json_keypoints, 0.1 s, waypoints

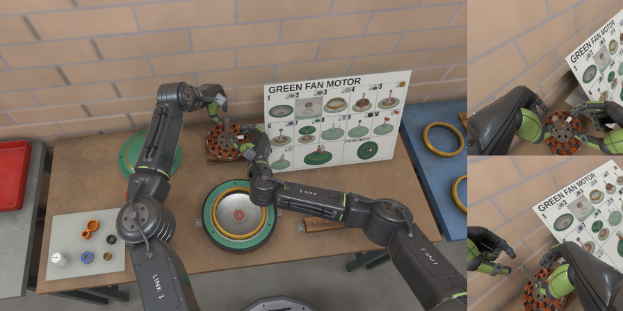R 651 89 924, 71 55 -45, 61 -79 0, 28, tips 15 25 124, 24 68 126, 7 68 125, -10 40 66, -22 39 60. L 696 134 979, -13 -28 -95, -91 41 1, 16, tips 15 -25 125, 15 -69 126, 6 -43 74, -10 -40 66, -22 -39 60. Base. Camera 139 171 1799, 45 -6 -89, -13 -99 0
{"right": {"points": [566.0, 23.3, 978.3, 635.8, 108.0, 924.1, 665.5, 69.9, 924.3], "thumb": [15.3, 25.0, 124.0], "index": [23.8, 68.3, 125.6], "middle": [6.7, 68.2, 125.5], "ring": [-10.0, 40.3, 65.8], "little": [-21.5, 38.7, 59.6]}, "left": {"points": [711.3, 167.6, 1092.8, 679.3, 141.7, 978.7, 711.7, 127.2, 978.4], "thumb": [15.0, -25.4, 124.5], "index": [15.1, -68.7, 125.5], "middle": [6.1, -43.2, 74.3], "ring": [-10.1, -40.2, 65.9], "little": [-21.6, -38.8, 59.6]}, "base": [0.0, 0.0, 0.000]}

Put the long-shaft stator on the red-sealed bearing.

{"right": {"points": [568.4, 27.3, 974.2, 639.6, 111.2, 920.7, 668.8, 72.7, 920.9], "thumb": [15.4, 24.6, 123.7], "middle": [6.8, 69.1, 124.9], "ring": [-10.0, 40.4, 66.0], "little": [-20.8, 38.8, 58.7]}, "left": {"points": [711.7, 166.6, 1093.9, 679.6, 140.9, 979.7, 712.3, 126.3, 979.4], "thumb": [14.9, -25.5, 124.5], "index": [15.1, -68.5, 125.7], "middle": [6.7, -43.0, 73.5], "little": [-21.4, -38.7, 59.2]}, "base": [0.1, 0.1, 0.000]}
